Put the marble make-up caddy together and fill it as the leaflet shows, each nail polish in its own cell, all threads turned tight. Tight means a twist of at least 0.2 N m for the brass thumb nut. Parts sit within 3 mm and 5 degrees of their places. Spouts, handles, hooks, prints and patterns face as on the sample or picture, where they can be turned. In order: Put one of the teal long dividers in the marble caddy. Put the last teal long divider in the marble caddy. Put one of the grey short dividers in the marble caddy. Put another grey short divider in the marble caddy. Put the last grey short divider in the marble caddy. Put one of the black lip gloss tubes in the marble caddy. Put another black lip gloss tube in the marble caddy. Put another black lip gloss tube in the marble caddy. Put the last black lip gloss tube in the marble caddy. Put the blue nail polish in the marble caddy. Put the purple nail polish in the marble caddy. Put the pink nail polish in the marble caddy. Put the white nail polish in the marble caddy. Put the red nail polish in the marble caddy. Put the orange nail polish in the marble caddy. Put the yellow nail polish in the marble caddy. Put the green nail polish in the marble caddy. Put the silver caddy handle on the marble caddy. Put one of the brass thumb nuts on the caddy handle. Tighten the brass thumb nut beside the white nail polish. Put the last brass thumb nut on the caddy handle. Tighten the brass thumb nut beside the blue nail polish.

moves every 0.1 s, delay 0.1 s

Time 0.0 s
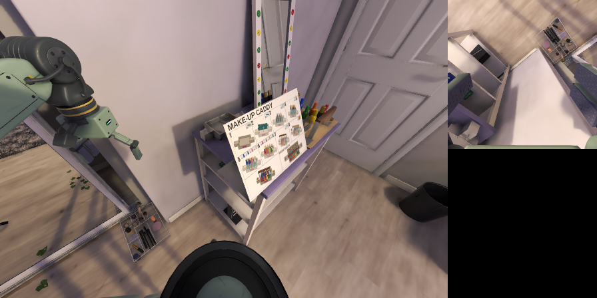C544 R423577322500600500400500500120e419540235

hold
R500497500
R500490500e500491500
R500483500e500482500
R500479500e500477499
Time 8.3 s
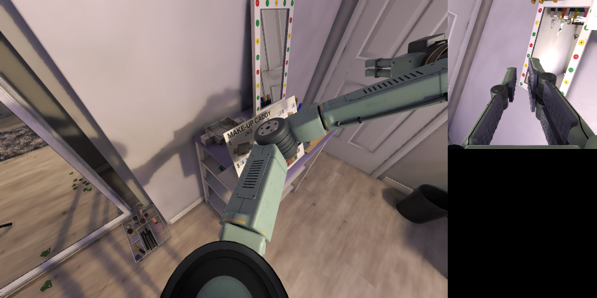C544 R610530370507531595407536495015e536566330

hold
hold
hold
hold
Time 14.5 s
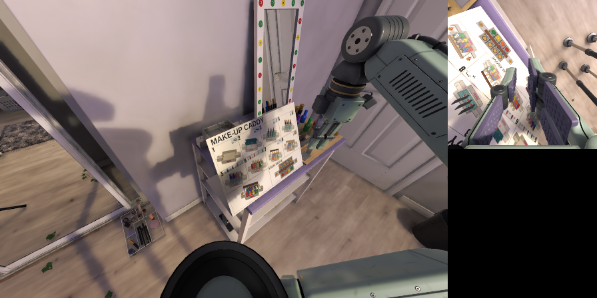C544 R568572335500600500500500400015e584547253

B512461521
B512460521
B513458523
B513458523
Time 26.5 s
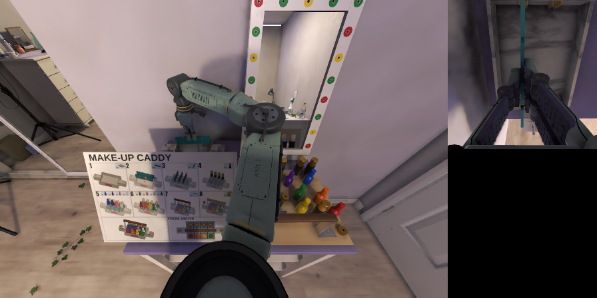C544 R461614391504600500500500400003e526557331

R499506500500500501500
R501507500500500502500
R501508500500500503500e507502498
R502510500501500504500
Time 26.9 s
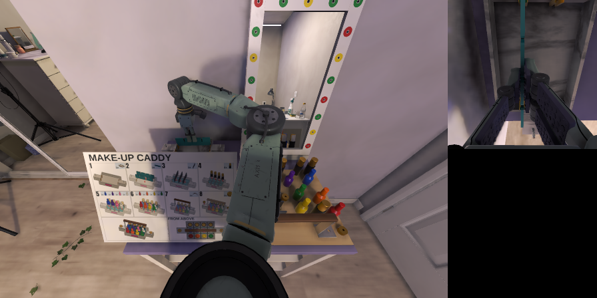C544 R461617391503600500500500400003e527558332

R502511500
R501510500500500502500
R500508500
hold
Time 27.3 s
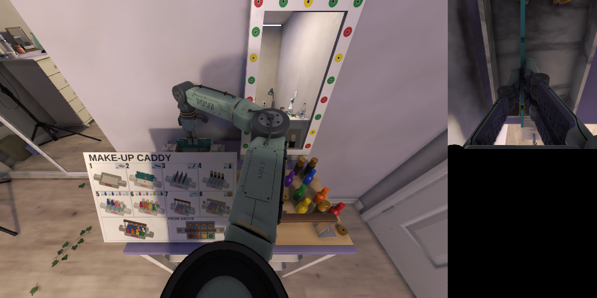C544 R461621391499600500500500400003e530560331

R500502500
hold
hold
R500501500500500501510
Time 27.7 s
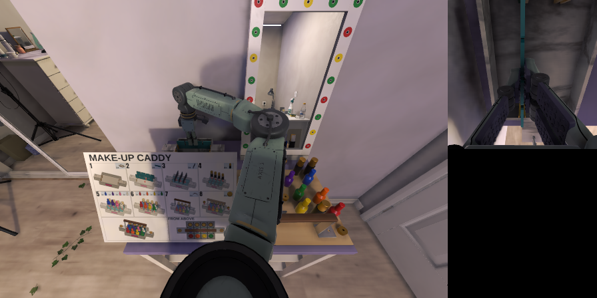C544 R461622391499600500500500400003e530561331

R500501500500500501509
hold
hold
R500500500
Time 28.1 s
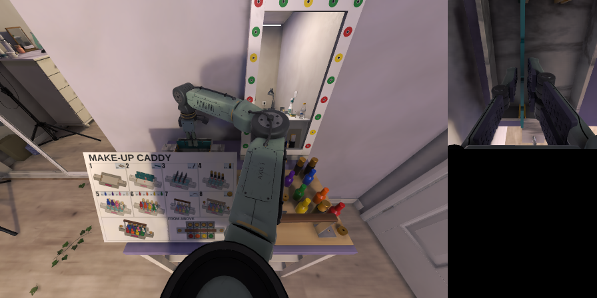C544 R461622391499600500500500400015e530561331

hold
R500497500
R500490500
R502479499
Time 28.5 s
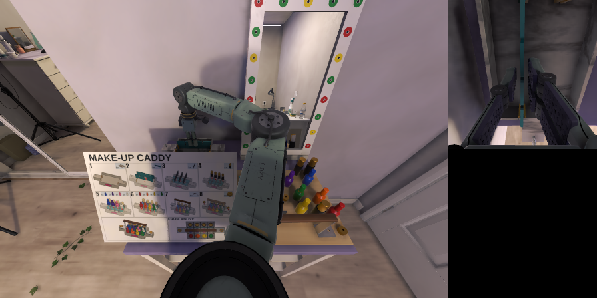C544 R461621391498600500500500400015e530561331

R507467495500500499500e504482494
R517464488e514478489
R529468479e529480482
R541481472e542487476
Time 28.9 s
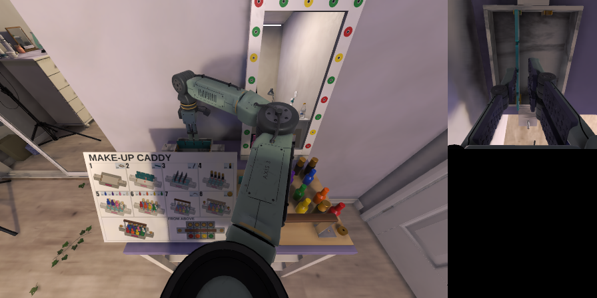C544 R466609388499600501500501400015e533555329

R545491468e547492471
R546497466e546496469
R547499466e544498466
R548499466e542498463
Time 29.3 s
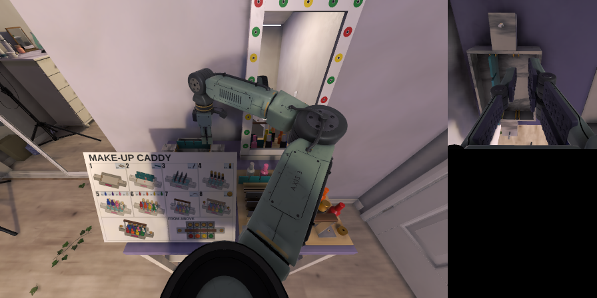C544 R484605375499600501500501400015e551551318

R548500466e541501460
R547499467499499500500e537501459
R547500467e534502457
R547500466e531503455
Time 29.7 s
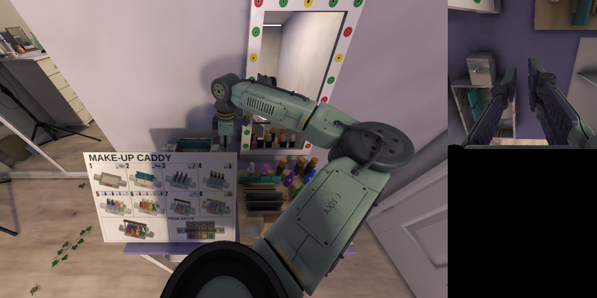C544 R503604361499600501501501400015e568551301

R548500465499500499500e529504452
R547500466e526506451
R548501466e523508449
R542510471e518511455
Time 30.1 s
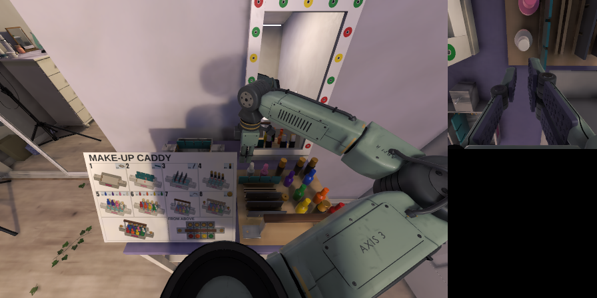C544 R523604347500600501501501400015e581552282

R532522478e514516465
R520528486e509516479
R509524493e505513491
R503515498e502506498
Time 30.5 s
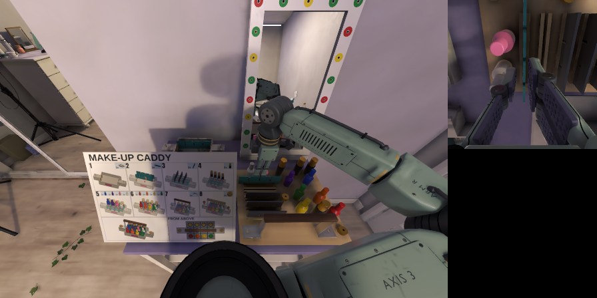C544 R535613339500600500501500400015e587558266

hold
R500501500
hold
hold
R500504500
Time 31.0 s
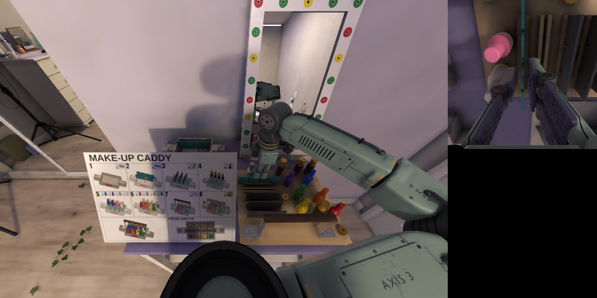C544 R535615339500600500501500400015e588560266

R500508500
R500514500
R500517500
R499516500
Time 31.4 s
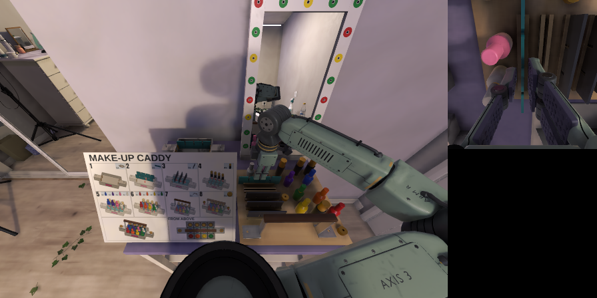C544 R535618339500600500501500400015e588562266

R500511500
R500506500
hold
hold
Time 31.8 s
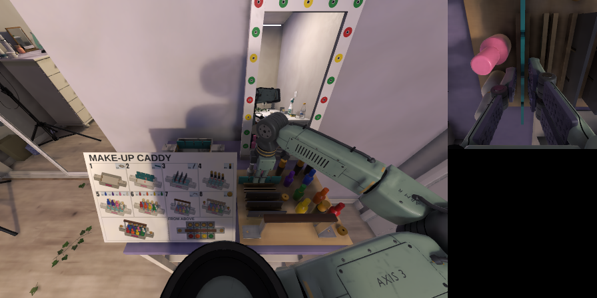C544 R535623339500600500501500400015e588564266

R500500500500500501485
hold
R500500500500500500500
hold
hold
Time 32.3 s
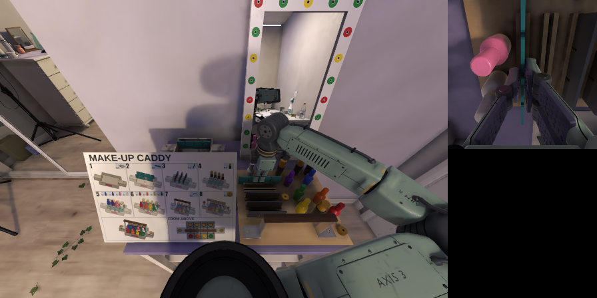C544 R535623339499600500501500400004e588565266

hold
hold
hold
R500499500
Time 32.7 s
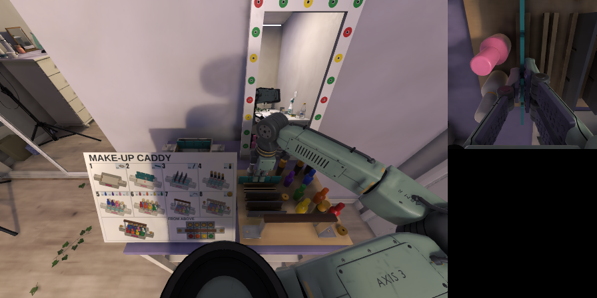C544 R535623339500600500501500400003e588565266

R500494500
R500487500
R500478500e498487499
R499471501e496482501
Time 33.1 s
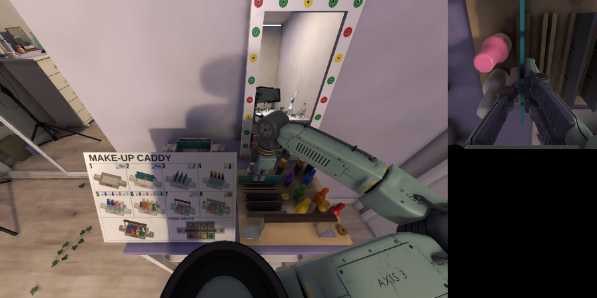C544 R535621339500600500501500400003e588564266

R494461504e493477507
R485455509500500499500e490475516
R472459515e485474530
R460470522e480477541
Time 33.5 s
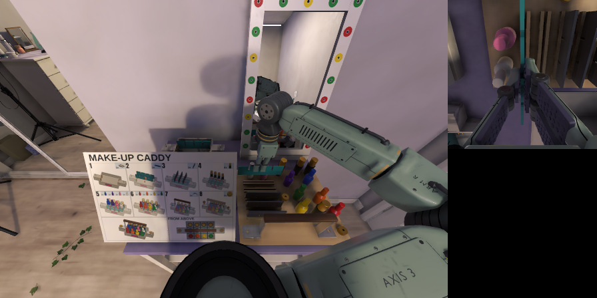C544 R532606341500600500501500400003e586555268

R452485527500500499500e476482548
R450496528500501499500e473488550
R448501529e470491550
R448502529e467493548
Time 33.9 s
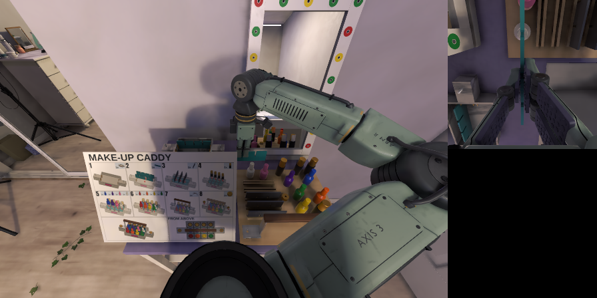C544 R514598350502600500500500400003e576547287

R449503528501500499500e464494545
R448503528e461496544
R449503528501500499500e459498541
R449503529e456500539
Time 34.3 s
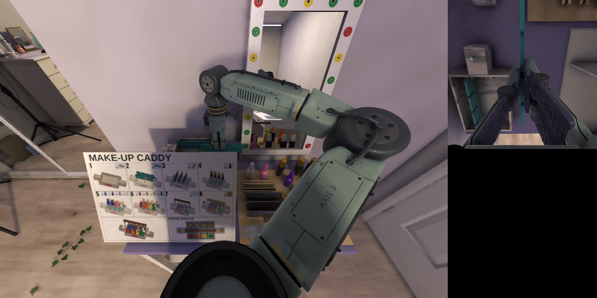C544 R493599362503600499500499400003e561544306

R448503529501500499500e453501536
R449504529e451503533
R453510526501500499500e454507529
R458518523e459512525
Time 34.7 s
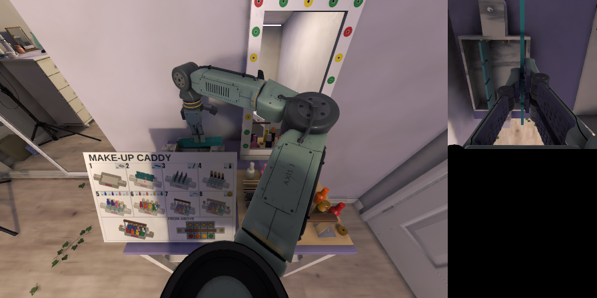C544 R472600373505600499500499400003e542545321

R473525516e474514517
R488527508e490513509
R498521502
R500512500
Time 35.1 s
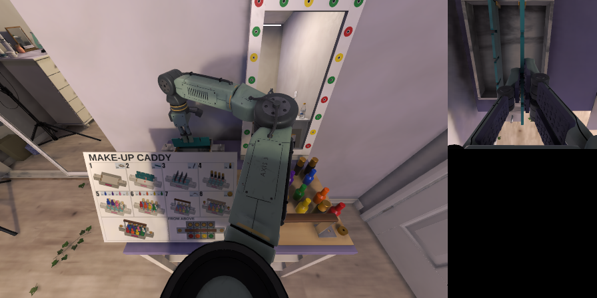C544 R460609380506600500500500400003e530549328

R501506500
hold
hold
hold
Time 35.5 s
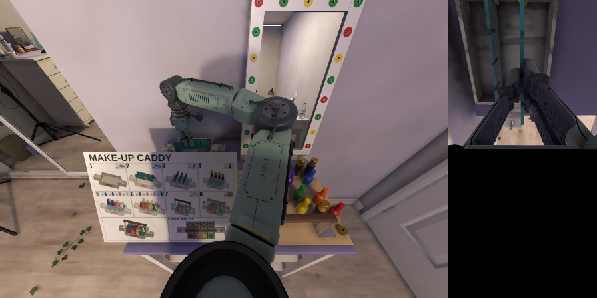C544 R460612380505600500500500400003e531551328

R500503500500501500500
R500507500500501501500
R499508500
R499506500
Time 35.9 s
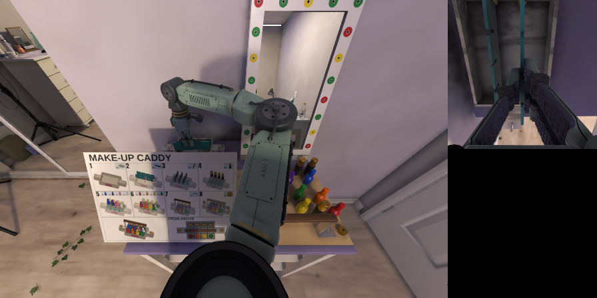C544 R460614380504600500499500400003e531552329

R498505500
R499506500
R501508500500500502500
R502509500500500503500
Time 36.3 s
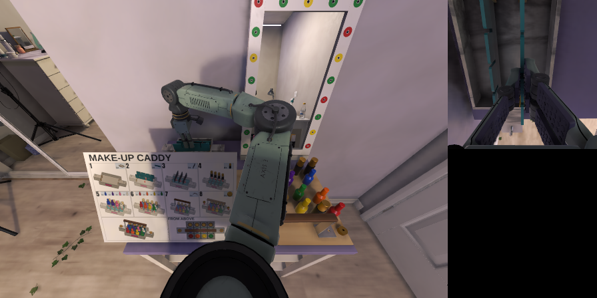C544 R459616380504600500499500400003e531553329

R502509500500500504500
R501510500500500503500
R501510500500500502500
R501508500e502500499
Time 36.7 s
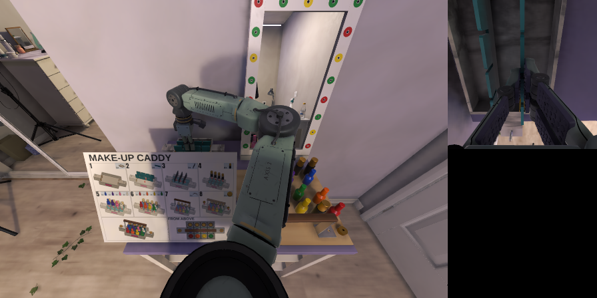C544 R460620380499600500499500400003e534557329

R500504500e499498500
hold
hold
hold
R500501500500500500510
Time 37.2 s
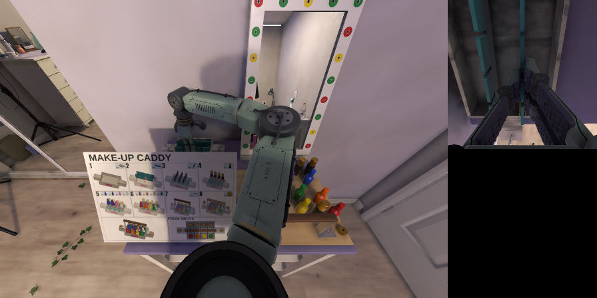C544 R460622380499600500499500400003e535557329

R500501500500500500509
hold
hold
R500496500
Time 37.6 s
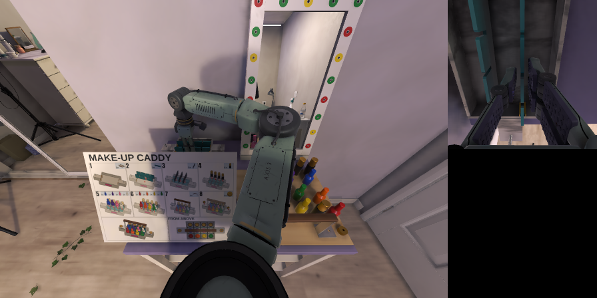C544 R460622380499600500499500400015e535557329

R500490500
R502478498
R506465495
R515463485e516479486
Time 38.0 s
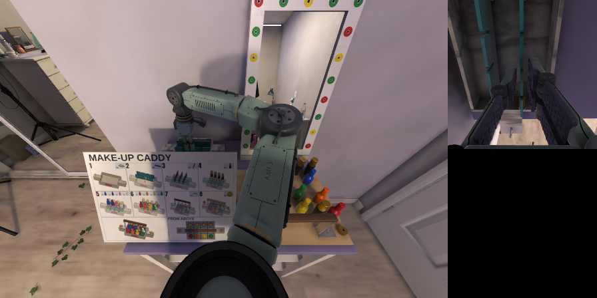C544 R460616379499600500499500400015e535555328

R526472473e529479478
R537485464
R544495463
R549499468e546498465
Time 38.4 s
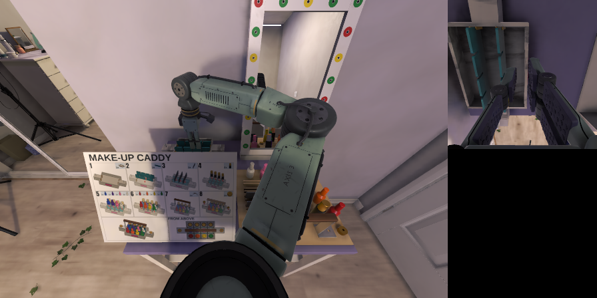C544 R472606368499600501499501400015e546548320

R552501474e543500463
R555502480e540502461
R557502483499499500500e537507461
R558502485e534508460
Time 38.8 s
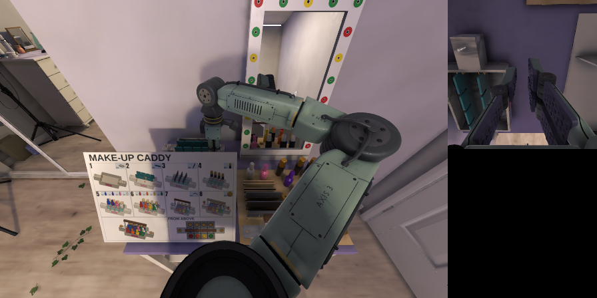C544 R494606358499600501499501400015e564548305

R558501486e530506459
R558502486499500499500e526506459
R558501486e524507458
R556501485e520507459
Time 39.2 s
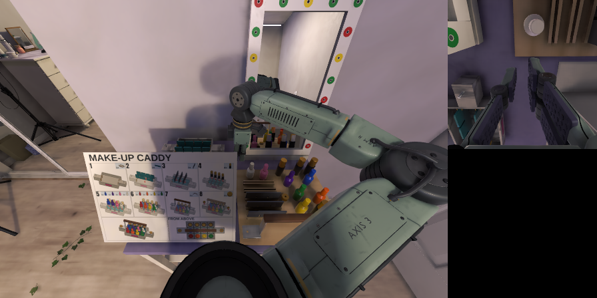C544 R517607353499600500500500400015e577551288

R557501484e518507457
R546502475e516507456
R526502462e513505455
R499501455500499499500e508500461
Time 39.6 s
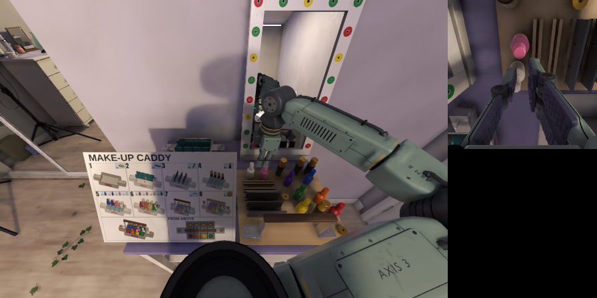C544 R537607344499600500500500400015e585554270

R478501453e503496472
R466505458e501496485
R467513466e501499493
R475518475
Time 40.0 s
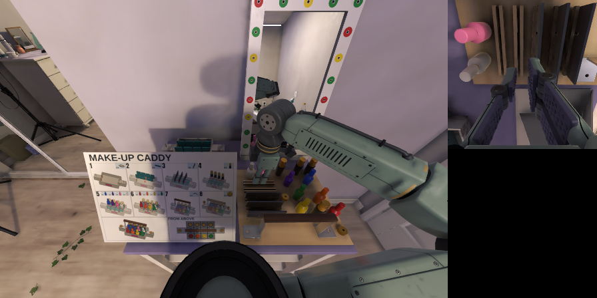C544 R529609326500600501501501400015e588554257

R487518487
R494514496
hold
hold
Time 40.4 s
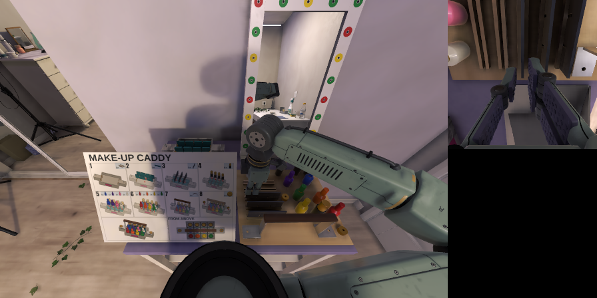C544 R524615321500600500501500400015e588556257

hold
R500503500
R500508500
R500513500
R500516500
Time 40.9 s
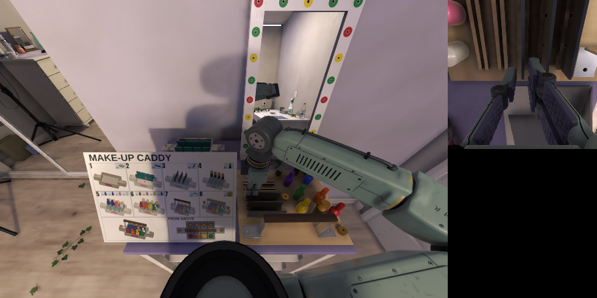C544 R524617322500600500501500400015e588557257

R500515500e501505501
R499511500e501502500
hold
R500502500
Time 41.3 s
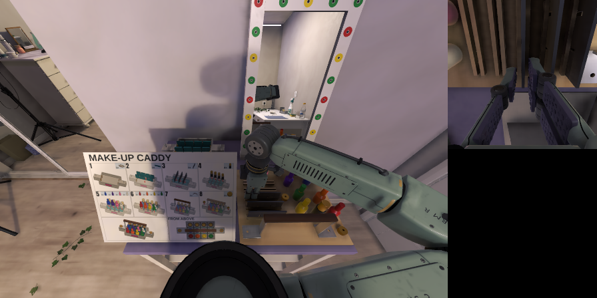C544 R524622322500600500500500400015e589559258

hold
hold
R500500500500500500485
hold
hold
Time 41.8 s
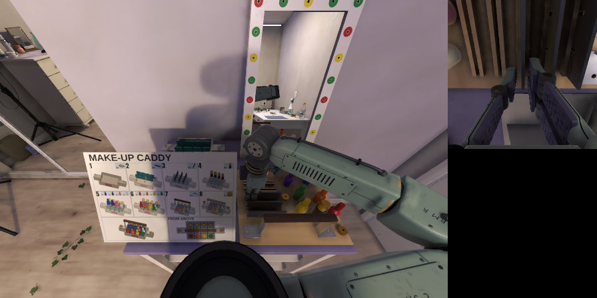C544 R524623322500600500501500400013e589559258

hold
hold
hold
hold
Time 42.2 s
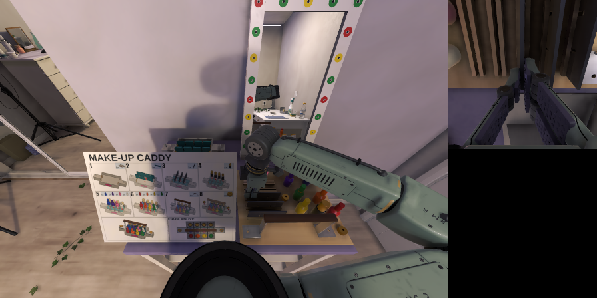C544 R524623322500600500501500400003e589559258

hold
R500499500
R500494500
R500488500
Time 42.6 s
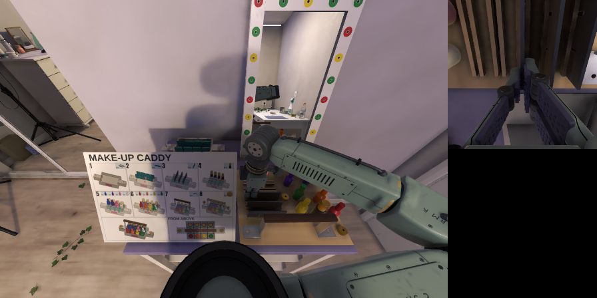C544 R524623322500600500501500400003e589559258

R500480500
R501473501
R503463503500499500500e496484498
R507455507500497500500e495482499
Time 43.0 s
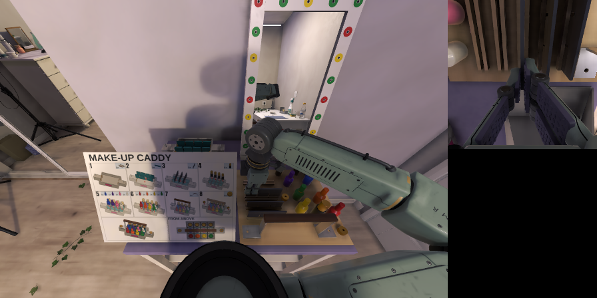C544 R524615322500600500501500400003e588556257

R516459517499492500500e496487504
R526466527499487500500e497495510
R533480536500484500500e499504515
R533492538501482500500e500509518
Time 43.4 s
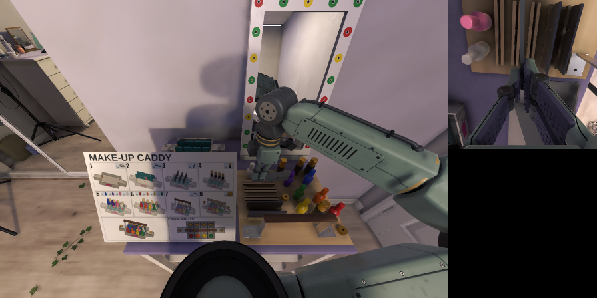C544 R531599328500600499511499401003e587551259

R523500535501481499500e499510522
R509503531501480499500e497508525
R489503525501480499500e494504529
R473502519500480499500e492501531
